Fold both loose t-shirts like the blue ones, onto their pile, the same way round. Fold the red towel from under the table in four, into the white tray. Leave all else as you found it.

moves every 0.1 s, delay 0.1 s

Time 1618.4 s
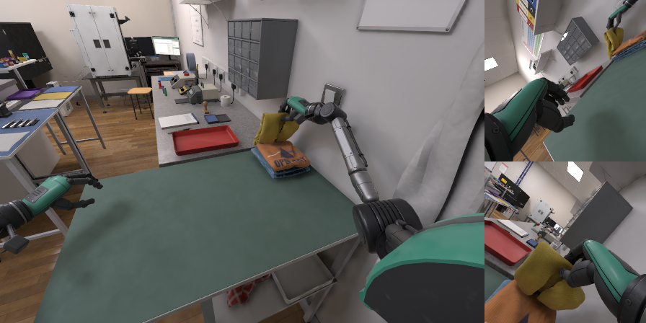C535 R545570433470576557464436567002t517543622i519561626m504560626r487552621l472554609e575577312 L396601354529571565472571435030t515476624i521431626m504431626r487430621l472429609e416587238 E472532

hold
hold
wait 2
R500500499
R502502495499500499500
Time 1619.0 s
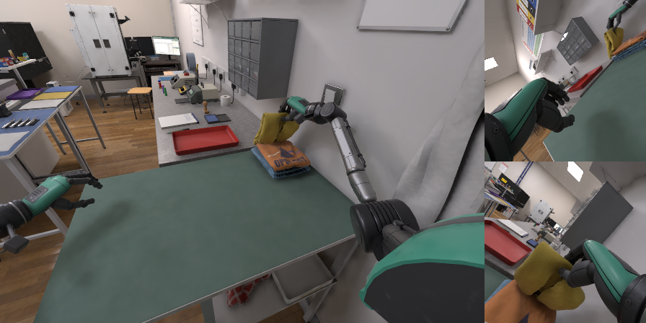C535 R545570433470577557464436568002t517543622i519561626m504560626r487552621l472554609e574577312 L396601354529571565472571435030t515476624i521431626m504431626r487430621l472429609e416587238 E472532

R504504491498500499500
R504505489498499499500
R504505489498499499500
R505504489498500499500
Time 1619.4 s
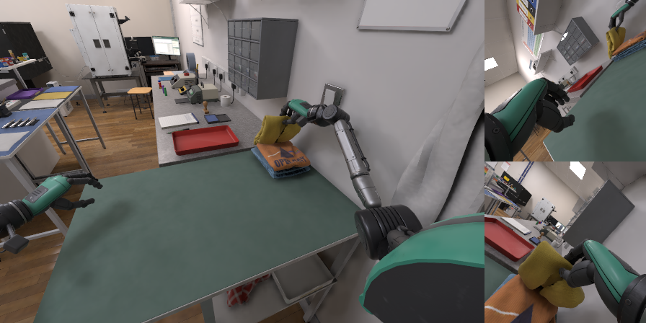C535 R546573430471578555463438569002t517543622i519561626m504560626r487552621l472554609e576579310 L396601354529571565472571435030t515476624i521431626m504431626r487430621l472429609e416587238 E472532

R505505489498500499500
R504505489498500499500
R504505489498500499500
R504505489497500499500
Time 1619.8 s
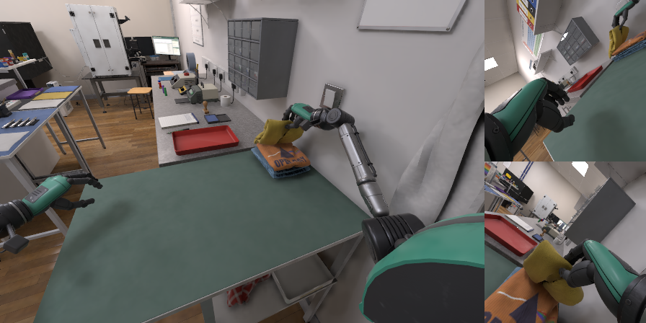C535 R549575424472581552462441571002t517543622i519561626m504560626r487552621l472554609e580582305 L396601354529571565472571435030t515476624i521431626m504431626r487430621l472429609e416587238 E472532

R504506489497499499500
R504508489498499499500i501479492
R504510490497500499500t502524488
R504511490496500498500
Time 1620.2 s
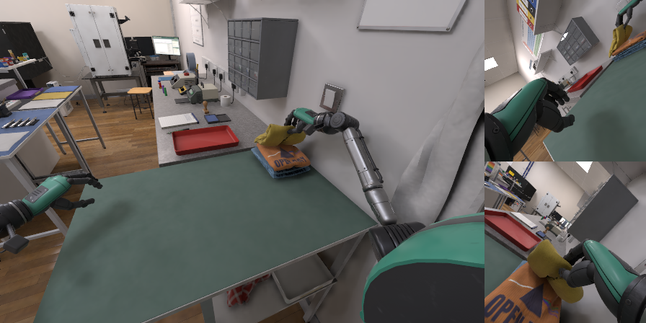C535 R550578420473583549461444573002t517543622i521561626m504560626r487552621l472554609e582583303 L396601354529571565472571435030t515476624i521431626m504431626r487430621l472429609e416587238 E472532

R504510490497499498500
R504510490497499498500
R504511490497499498500r500499500
R504511490497499498500l500499500
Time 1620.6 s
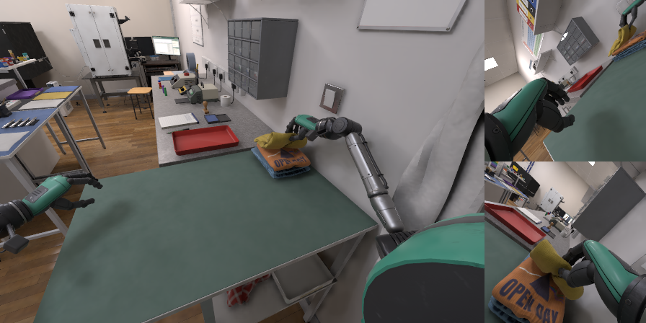C535 R552583415475586545458449575003t518542622i522561626m504560626r487552621l472554609e584585300 L396601354529571565472571435030t515476624i521431626m504431626r487430621l472429609e416587238 E472532

R503510491497499499500e501505494
R502505494
hold
hold
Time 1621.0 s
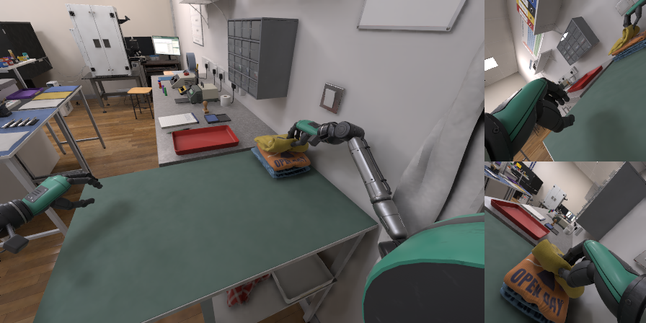C535 R553587412476587542457452576003t518542622i522561626m504560626r487552621l472553609e585586297 L396601354529571565472571435030t515476624i521431626m504431626r487430621l472429609e416587238 E472532

hold
R500500500
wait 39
R500504497503499501500
R501508495506499503500
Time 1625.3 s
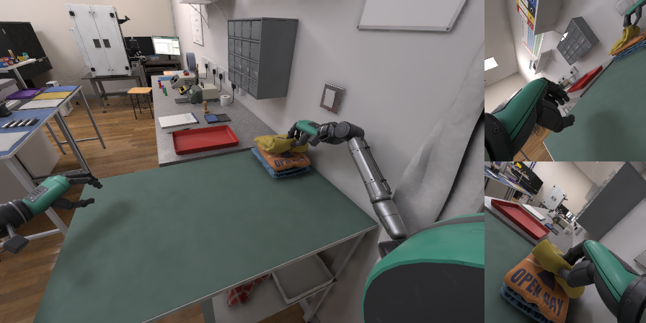C535 R553587412476587543457451576003t518542622i522561626m504560626r487552621l472553609e585586297 L396601354529571565472571435030t515476624i521431626m504431626r487430621l472429609e416588238 E472532

R502510494507499505500
R503509494507498505500
R502510494507498504500
R502510495507499504500
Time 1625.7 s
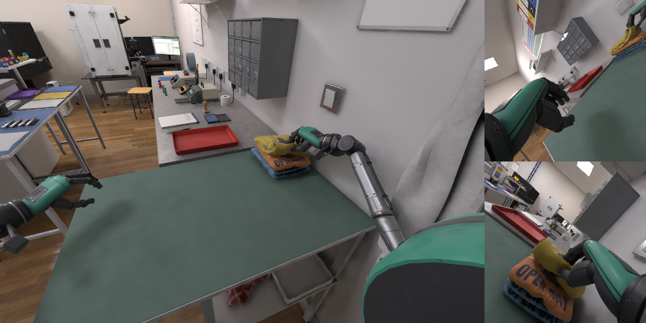C535 R554591410469581551459441569003t518543622i522561626m504560626r487552621l472553609e585591291 L396601354529571565472571435030t515476624i521431626m504431626r487430621l472429609e416588238 E472532

R501510496507499504500
R501509497507499504500
R501509497507499504500m500489495
R501509497506499504500
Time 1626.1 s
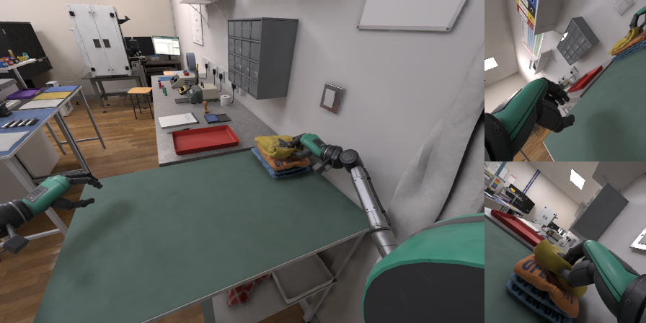C535 R554595409464573559462431562002t518543622i522561627m504560626r487552621l472553609e582596286 L396601354529571565472571435030t515476624i521431626m504431626r487430621l472429609e416587238 E472532

R501509497506499504500
R501509497506499504500
R501505498
R500502499
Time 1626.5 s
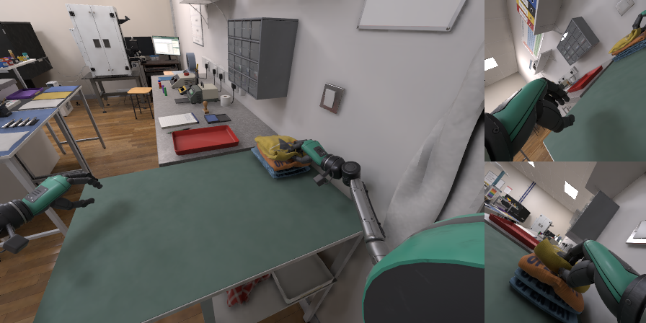C535 R555599408459565564465424555002t518543622i522561627m503559626r487552621l472553609e578599284 L396601354529571565472571435030t515476624i521431626m504431626r487430621l472429609e416587238 E472532

hold
R500500500500500500500
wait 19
R501500497501500501500
R502501494502500501500
R502502493502500501500
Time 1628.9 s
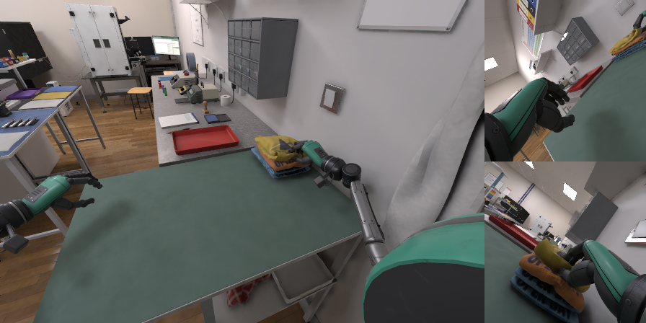C535 R555599407459564565466423554002t518543622i522561627m503559626r487552621l472553609e577599283 L396601354529571565472571435030t515476624i521431626m504431626r487430621l472429609e416587238 E472532

R501501494502500501500
R501500496
hold
hold
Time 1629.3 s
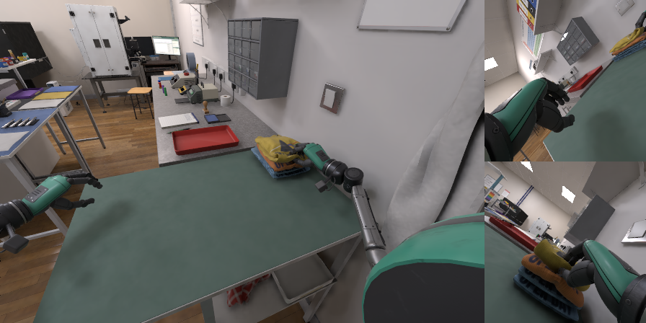C535 R555599405458562566467422552002t518543622i522561627m503559626r487552621l472553609e576601280 L396601354529571565472571435030t515476624i521431626m504431626r487430621l472429609e416587238 E472532

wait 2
R500497500
R500496500t500519491i498482493m501492496r500501500l500502500
R500495499t498502498i498493497m501499498r500508501l499507500
R501495497t497494501i499497498m501500499r500508500l500506500
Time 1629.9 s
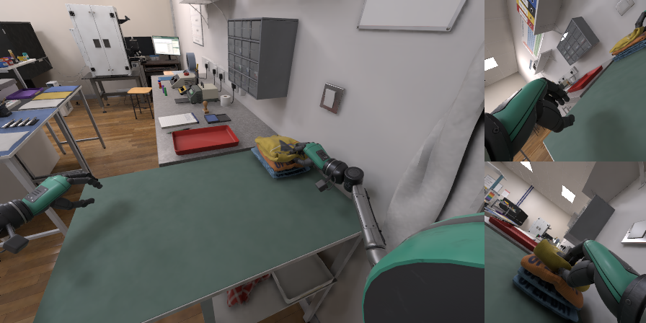C535 R555598405458562566467422553002t518543622i522561627m503559626r487552621l472554609e576601281 L396601354529571565472571435030t515476624i521431626m504431626r487430621l472429609e416587238 E472532

R502495495t497486502i500504499m501506500r501510500l500511500
R503496494t498482502i500510499m500511500r500511500l500510500
R502498496t498483501i500512500r500509500l500509500
R500499498t500493500i500506500m500505500r500506500l501507500
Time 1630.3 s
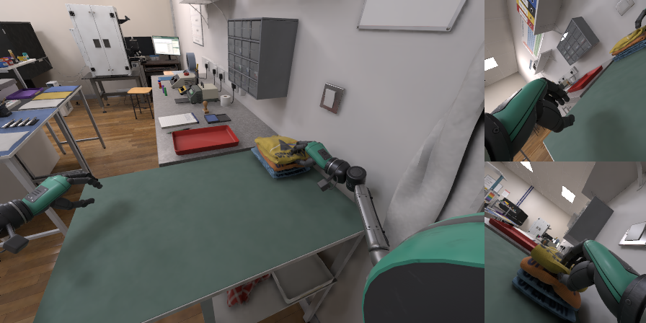C535 R556597404458562566467422553020t515529624i521565625m504565625r488564622l472565609e577601279 L396601354529571565472571435030t515476624i521431626m504431626r487430621l472429609e416587238 E472532

Rt501500500i500500501l501504500
Rt501503500i500498500m500499500
hold
hold
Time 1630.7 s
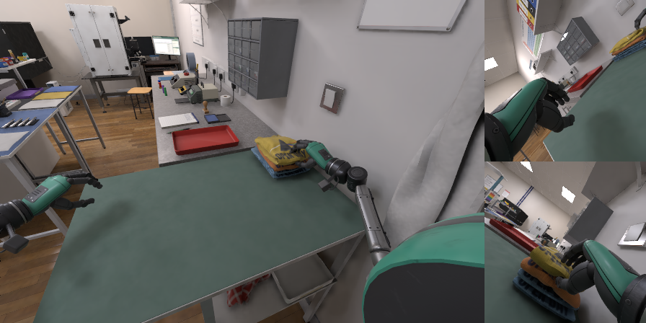C535 R556597403458562566467422552031t515524624i521569625m504570625r488569622l473572609e577601279 L396601354529571565472571435030t515476624i521431626m504431626r487430621l472429609e416587238 E472532

R502499496t500499500i500502500m500502500r500502500l500502500
R504498491
R505498489r500502500
R505498489t500499500
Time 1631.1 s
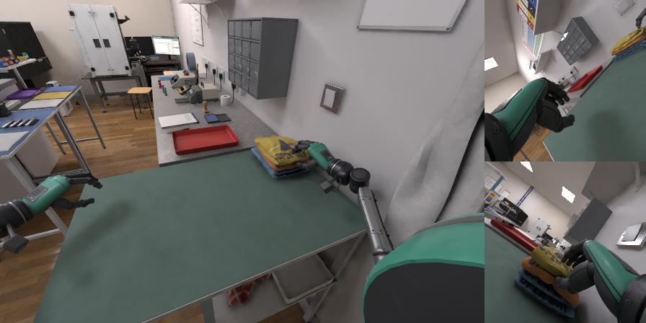C535 R558596400458562566467422552033t515523624i521571625m504571625r488571622l473573609e578602276 L396601354529571565472571435030t515476624i521431626m504431626r487430621l472429609e416587238 E472532

R504499489
R503498489t500499500i500501500m500501500r500501500l500501500
R502494487499501499500t500499500
R501490485497502498500l500501500
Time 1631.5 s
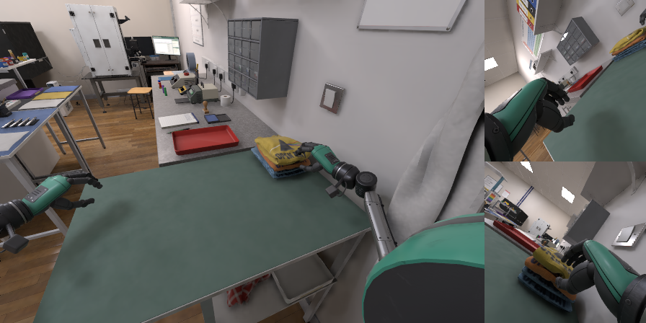C535 R559595396459562566467422553035t515522624i521572625m504572625r488572622l473574609e579602272 L396601354529571565472571435030t515476624i521431626m504431626r487430621l472429609e416587238 E472532

R500488484496502498500
R498487485496502498500t500497500i500502500m500502500r500502500l500503500
R488485490494503497500
R477483495491504496500t500498500l500502500
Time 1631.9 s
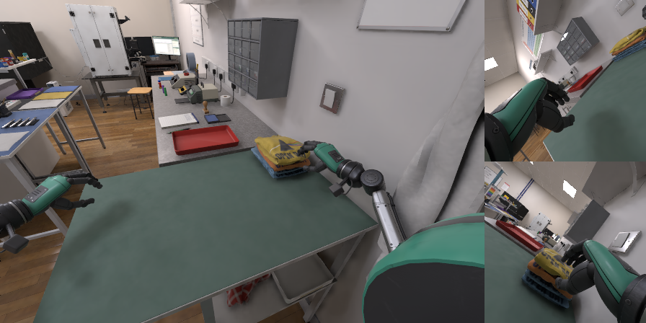C535 R557589389464569563466428560039t515520624i521573625m504574625r488574622l473577609e584601267 L396601354529571565472571435030t515476624i521431626m504431626r487430621l472429609e416588238 E472532

R471481497491504495500
R471481498491504495500
R472482498491505496500
R472481497491505496500
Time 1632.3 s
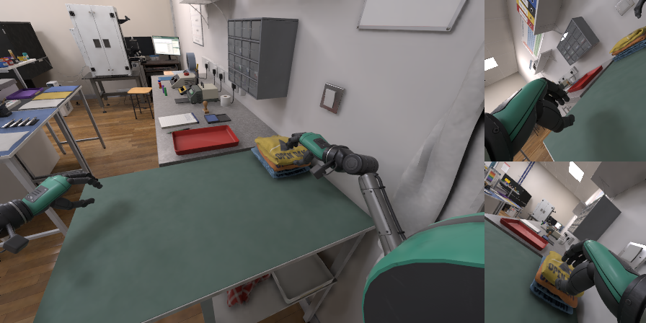C535 R547583387472578556465438570040t515519624i521574625m504574625r488575622l473577609e584601271 L396601354529571565472571435030t515476624i521431626m504431626r487430621l472429609e416587238 E472532

R472481497491505496500
R474482498491504496500
R484489499494503497500
hold
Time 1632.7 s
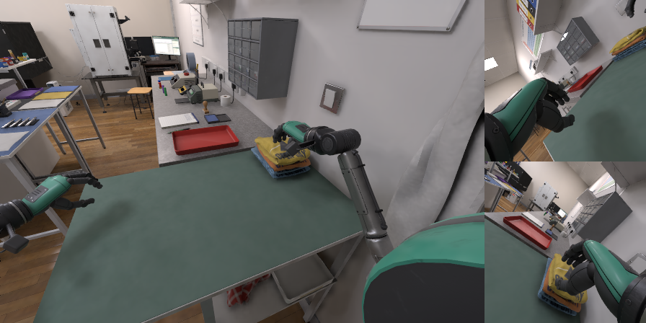C535 R535576386481587546467450580040t515519624i521574625m504574625r488575622l473577609e579598284 L396601354529571565472571435030t515476624i521431626m504431626r487430621l472429609e416588238 E472532

hold
hold
Rt505502500i500504500m500501500
Rt529516498i501522499m500512502r500505501l500501500
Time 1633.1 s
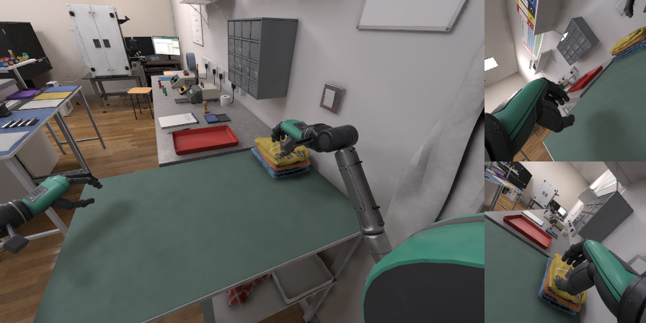C535 R535576386481587546467450580040t516520624i521575625m504575625r488575622l473577609e579598284 L396601354529571565472571435030t515476624i521431626m504431626r487430621l472429609e416588238 E472532

Rt549537485i503545491m500532502r498525501l497509499
Rt547556468i504553480m500563487r497545494l493523493
Rt519563456i504544475m500562477r496556480l490533486
Rt492552462i503523482m501536481r497543477l492531482
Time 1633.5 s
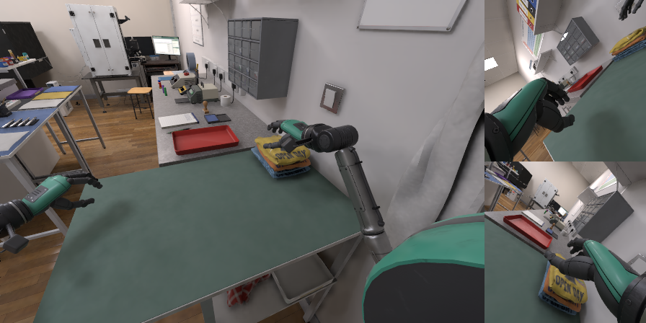C535 R535576386481587546467450580044t572575595i525632608m504636617r484620616l466600603e579598284 L396601354529571565472571435030t515476624i521431626m504431626r487430621l472429609e416587238 E472532

Rt484529479i502511490m501512490
Rt490511493i501505495m500507493r499508492l498508493
Rt495503500r499503496l498506494
R501504506i500501498
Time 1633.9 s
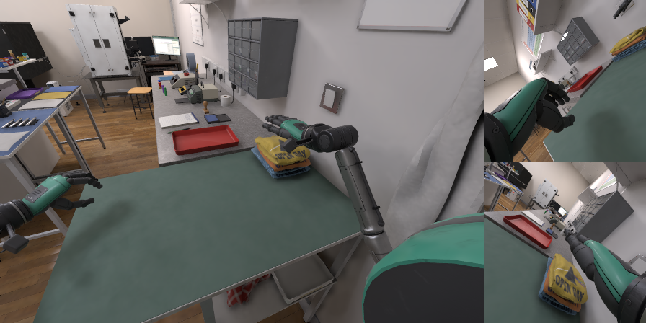C535 R535576386481587546467450580029t558603574i527644597m504651604r483643600l461619590e579598284 L396601354529571565472571435030t515476624i521431626m504431626r487430621l472429609e416587238 E472532

R503511518500499500500i500499500
R505517527
R506518529499499500500
R506518529i500499500
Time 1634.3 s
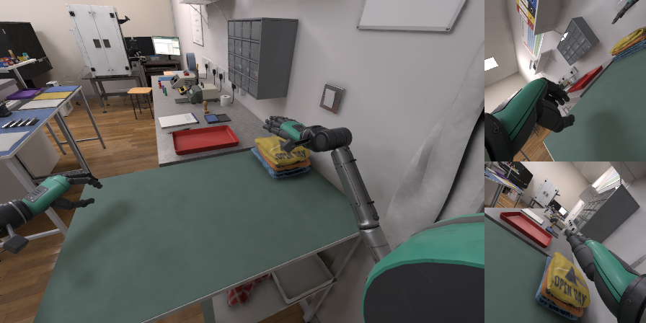C535 R536581395481587545466451580028t556604574i527641601m504653602r482645598l460622586e579597287 L396601354529571565472571435030t515476624i521431626m504431626r487430621l472429609e416588238 E472532

R507517529500499499500i500503496
R506518528500499499500
R506518528500499500500
R506518529500499500500
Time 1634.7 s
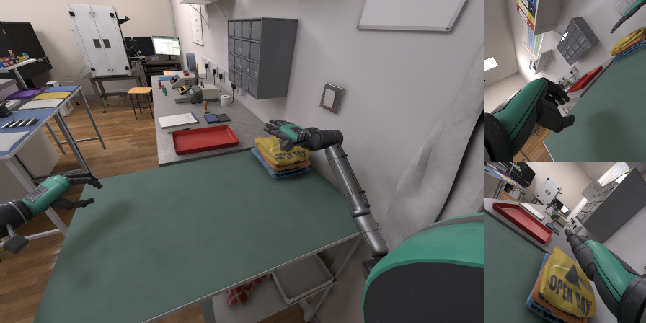C535 R539589407481588543464452580027t556604574i526640601m504653602r482645598l460622586e578594293 L396601354529571565472571435030t515476624i521431626m504431626r487430621l472429609e416588238 E472532

R506518529
R505516522500500500500
R502514510
R500513501
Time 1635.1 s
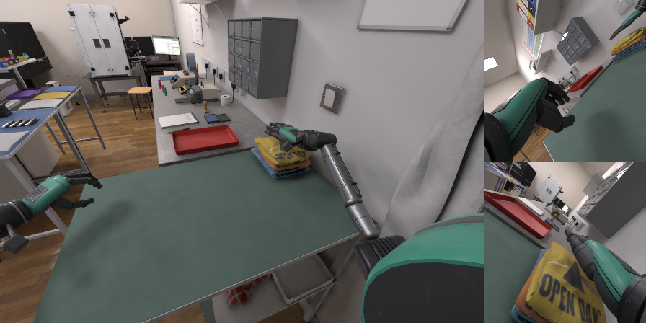C535 R541597418480588543464453581028t556604574i526641601m504653602r482645598l460622586e576590299 L396601354529571565472571435030t515476624i521431626m504431626r487430621l472429609e416588237 E472532

R500513499
R500513499i500499500
R500514499i500503496
R500514500
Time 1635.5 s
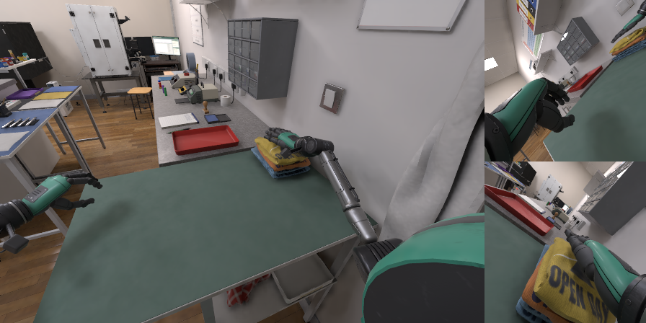C535 R541602418480588543464453580027t556604574i526639603m504653602r482645598l460622586e575591298 L396601354529571565472571435030t515476624i521431626m504431626r487430621l472429609e416588238 E472532

R500513500
R500512500
R500512500
R500513499i500499500
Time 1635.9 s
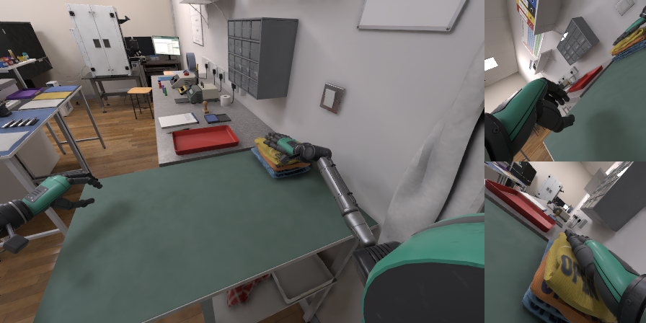C535 R541609418480588543464453580028t556604574i526641601m504653602r482645598l460622586e575592297 L396601354529571565472571435030t515476624i521431626m504431626r487430621l472429609e416588238 E472532

R500513499i501503496
R500510500
R500505500i501505493
Ri501504494
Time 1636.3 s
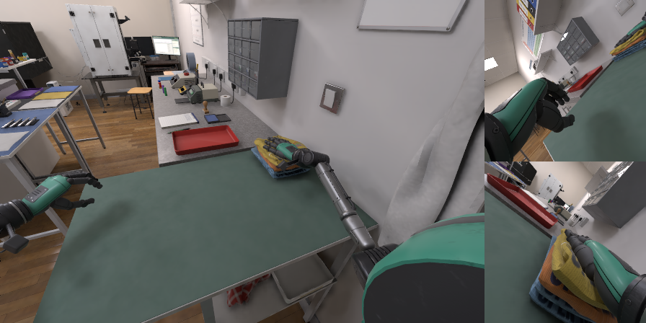C535 R541613418480588543464453580028t556604574i526641600m504653602r482645597l460623585e574593296 L396601354529571565472571435030t515476624i521431626m504431626r487430621l472429609e416588238 E472532

Ri500501498
Ri500501497l500500499
Ri500501496
Rt499500500
Ri501504492
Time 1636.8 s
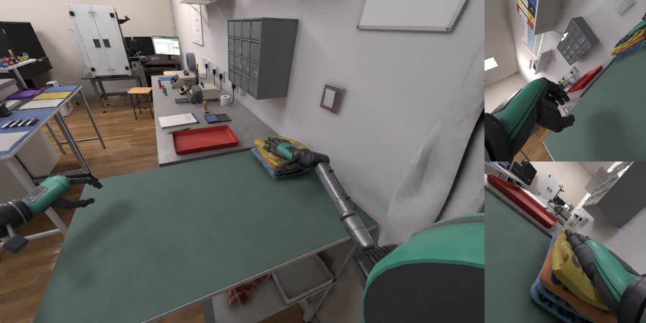C535 R541613418480588543464453580028t556604574i526642598m504653602r482645597l460623585e574593296 L396601354529571565472571435030t515476624i521431626m504431626r487430621l472429609e416588238 E472532

Ri500502498l500500501
Ri500501501
Ri500500502
Rt501500501i500498503
